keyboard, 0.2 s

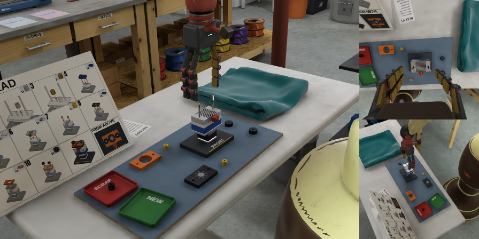R 39 445 1008, 0 100 0, 67 0 74, 90. Camera 631, -3 47 88, 100 6 0

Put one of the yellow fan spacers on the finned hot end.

> a36 r2 s6 x40
